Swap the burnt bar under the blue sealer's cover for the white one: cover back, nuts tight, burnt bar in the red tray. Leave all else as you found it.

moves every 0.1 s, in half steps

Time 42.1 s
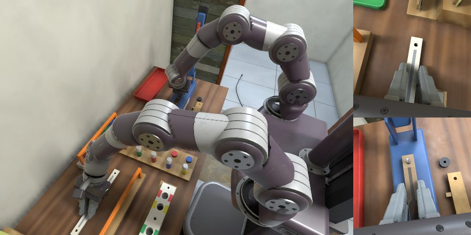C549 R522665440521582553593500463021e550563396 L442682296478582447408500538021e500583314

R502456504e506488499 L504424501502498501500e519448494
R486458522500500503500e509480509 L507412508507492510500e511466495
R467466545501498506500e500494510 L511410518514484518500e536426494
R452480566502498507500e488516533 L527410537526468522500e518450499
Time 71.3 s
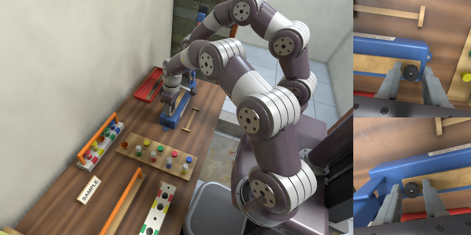C549 R526665451503600508468508406037e563558415 L506666401500600500467500406038e534566352

R501498498497388490500 L501496498500388500500
R501498498497388490500 L501498498500388500500
R500496497499392492500 L500498497501390498500
R501496498498408493500 L500498497501406498500
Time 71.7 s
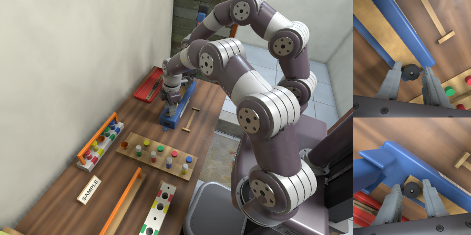C549 R526665451503600508546506411037e563557415 L506665401500600500546500411038e534566352

R502496497499430494463 L500498497500430500462
R502498497500464497500 L501498498500464500500
R501498496500498500500 L502498497500498500500
R501498496502546504500 L502498497500546500500
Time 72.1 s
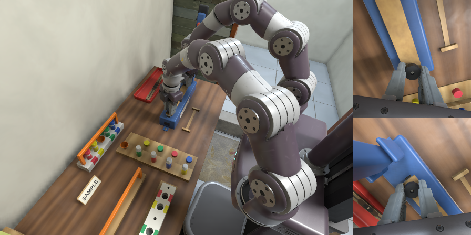C549 R526665451503600508560504420025e563557415 L506665401500600500560500420026e534566352

R501498496502586507500 L502498497500586500500
R500498497503606510500 L502498497500606500500
R500498497506612512500 L504498495500610500500
R500498497507614510500 L504498495500614500500
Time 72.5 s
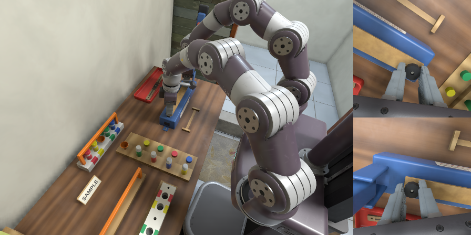C549 R526665451504600507487507401025e563558416 L506665401500600500487500401026e534566352

R501498498507612510500 L504498495500612500500
R501498498507612510500 L505498494500612500500
R501498498507612510500 L503498492500612500500
R502498497506612509500 L503498492500614500500
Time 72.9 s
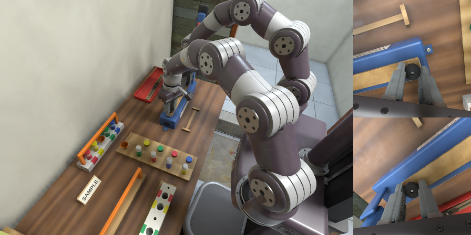C549 R526665451503600507418507443025e563558415 L506665402500600500418500443026e534566352

R502498497506612509500 L503498492500614500500
R502498497504612508500 L501498491500614500500
R501498496504612508500 L501498491498614499500
R501498496503612510500 L500498490497612500500
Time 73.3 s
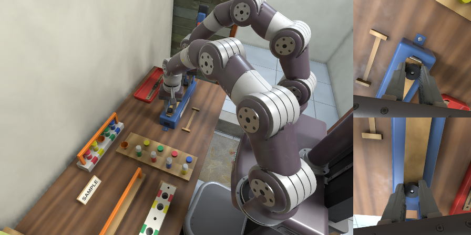C549 R526665451504600508402502522025e563558415 L507666402500600501403500522026e534566352

R501498496505614511500 L500498490499612502500
R502498497503612512500 L499498492499612502500
R501498498503612512500 L499498492499614502500
R502498497505612511500 L497498490499614502500
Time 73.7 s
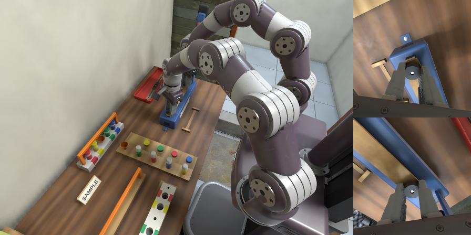C549 R526665451504600506450496586025e563558415 L507666402501600500450500587025e534566352

R502498497507610510500 L496498492500610503500
R501498496506594509500 L496498492500594503500
R502498497505570506500 L496498492500570503500
R502498497505540504500 L496498495500538503500
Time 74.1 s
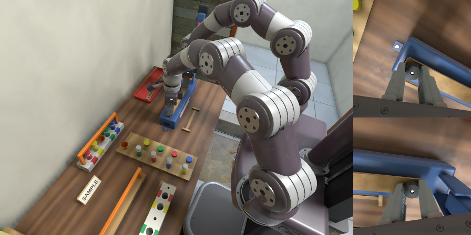C549 R526665451503600506509494599025e563559415 L507666401501600500509500600025e534566352

L496498495502514501500
hold
hold
R501498496503498500512 L496498495500498503512
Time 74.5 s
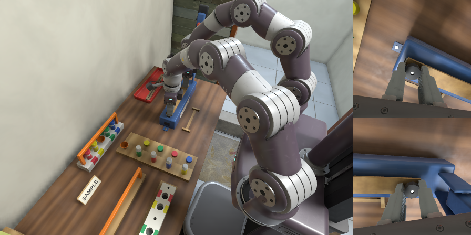C549 R526665451503600506512493599025e564559415 L507666401501600500512500599028e534567352

R501498496503488500500 L496498495500488503500
R501498498502452497500 L498498496500452500500
R500496500500414493500 L501498498500414500500
R500498500499394492500 L501498498500394500500
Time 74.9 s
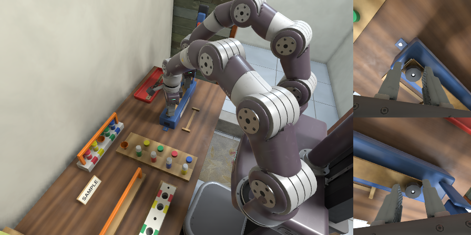C549 R526665451504600508469494595037e563559415 L506666401500600500469500595037e534567352

R501498498497390490500 L501498498500390500500
R502498497497388490500 L501498498500388500500
R502498497497390490500 L501498498500388500500
R501498498496390492500 L500498497500388500500
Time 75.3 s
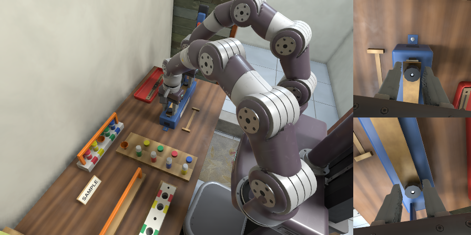C549 R526665451504600508409500541037e563558415 L506666401500600500409500541037e534566352

R501498498496388492500 L500498497500388500500
R501496498497388490500 L501498498500388500500
R500496497497386490500 L502498497500386500500
R500498497497388490500 L502500497501388498500
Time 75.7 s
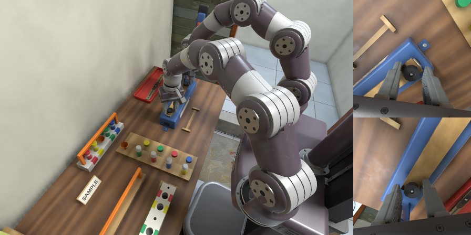C549 R526665451503600508408506460037e563558415 L507666401500600500408500460037e534566352

R501498498497388490500 L501500498501388498500
R501498498497390490500 L500498497500388500500
R501498498497390490500 L500496497500388500500
R502498497497388490500 L501498498500388500500
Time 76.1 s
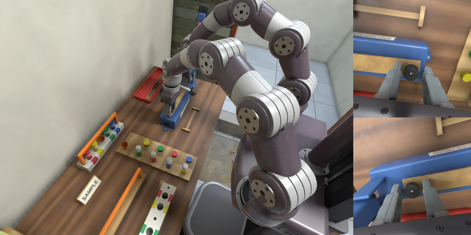C549 R526665451504600508467509406037e563558415 L506666401500600500467500405037e534566352

R500498497497388490500 L501498498500388500500
R500498497497388490500 L502498497500388500500
R501498498499390492500 L501498496501390498500
R501496498498408493500 L500498497501408498500
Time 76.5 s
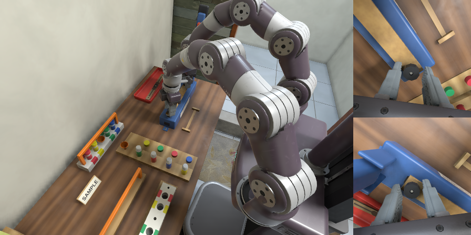C549 R526665451503600508538506408037e563558415 L506666401500600500538500407037e534566352

R501496498499432494463 L501498498500430500463
R502498497500464497500 L501498498500464500500
R501498496500498500500 L502498497500498500500
R501498496500546503500 L502498497500546500500
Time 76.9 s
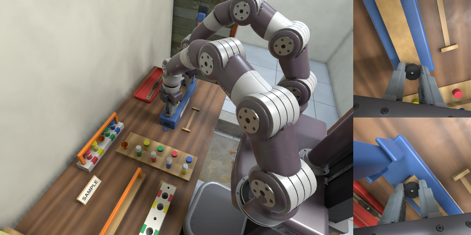C549 R526665451503600508563504423026e563557415 L506666401500600500563500423026e534566352

R501498496502586507500 L502498497500586500500
R500498497503606510500 L502498497500606500500
R501498498506612512500 L504498495500610500500
R501498498506612512500 L504498495500612500500
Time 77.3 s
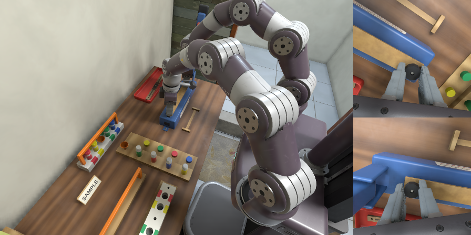C549 R526665451504600507487507401026e563558416 L506666401500600500488500401026e534566352

R502498497507612510500 L504498495500614500500
R502498497509612509500 L502498494502614501500
R502498497507612508500 L502498494502614501500
R502498497506612509500 L503500492500612500500
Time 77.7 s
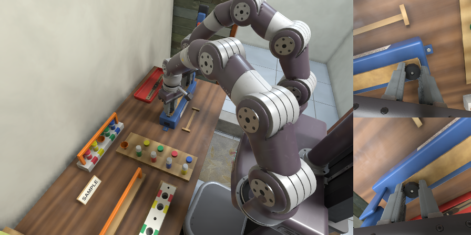C549 R526665451503600507424507435026e563558415 L506666402500600501424500435026e534566352

R502498497504612508500 L501500491500612500500
R501498496504612508500 L501500491500614500500
R501498496503612510500 L501500491497612500500
R501498496505612511500 L501500491499614502500
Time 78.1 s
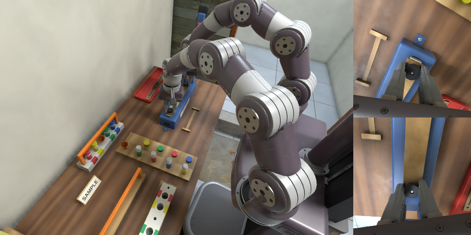C549 R526665451503600508401503512025e563558415 L507666402500600501401500511026e534566352

R501498498503612510500 L499500492499614502500
R501498498503612510500 L499500492499612502500
R501498498505614511500 L499500492499614502500
R501498498506612512500 L499500492500612503500
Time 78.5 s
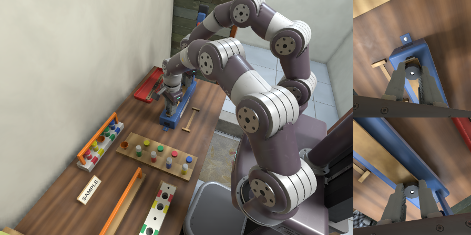C549 R526665451505600507450496587025e563559415 L507666401501600500451501587026e534567352

R502498497506608512500 L498500493500610503500
R502498497506592509500 L498500493500594503500
R502498497505570506512 L498500493500570503511
R502498497505538504500 L496500495500538503500
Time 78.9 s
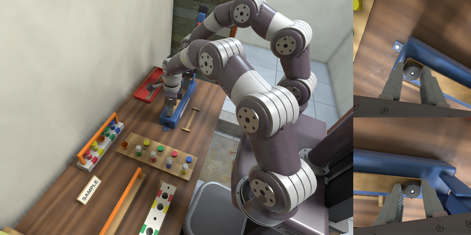C549 R527665451503600506509493599037e564559415 L507666401501600499509501600037e534567353

R500498497504504501500 L496498495502504501500
R498498499502456497500 L500496497502456501500
R500498500499414494500 L501498498500414500500
R503498500497394490500 L501500498500394500500
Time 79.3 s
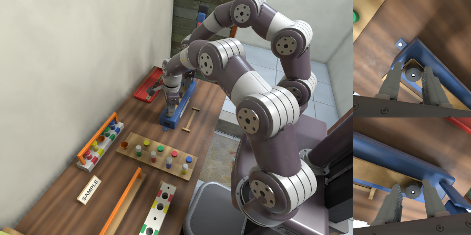C549 R526665451503600508469494595037e563559415 L506666401500600500470500595037e534566352

R501496498497390490500 L501498498500388500500
R500496497497388490500 L501498498500386500500
R500496497497388490500 L501498498500388500500
R501498498497386490500 L501498498500388500500
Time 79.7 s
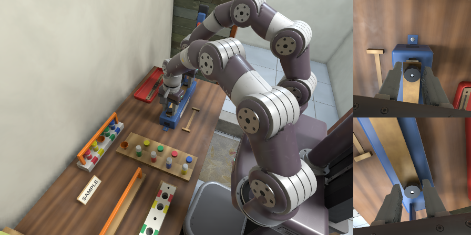C549 R526665451504600508409500541037e563559415 L506666401500600500409500542037e534566352

R501498498496388492500 L501498498498388499500
R502498497497388490500 L500498497498386499500
R501498498497388490500 L500498497500388500500
R500498497497388490500 L501498498502388501500
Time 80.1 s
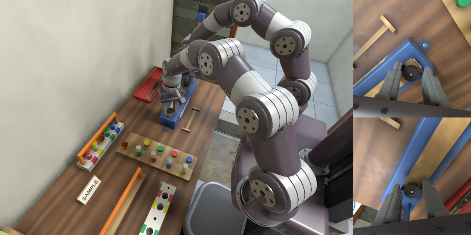C549 R526665451503600508408506461037e563558415 L506666401500600500408500461037e534567353

R501498498497390490500 L502498497500388500500
R501498498497388490500 L502498497501388498500
R501498498497388490500 L500498497501388498500
R501498496497388490500 L500498497500388500500
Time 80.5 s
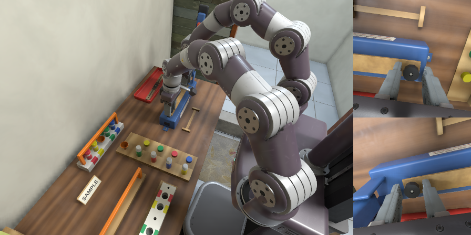C549 R526665451503600508458509410037e563558415 L506666401500600500458500409037e534566352

R501498496497388490500 L501498498500388500500
R501498498497388490500 L501498498500386500500
R501498498497392490500 L501498498500390500500
R501496498498408493500 L500498497500408500500
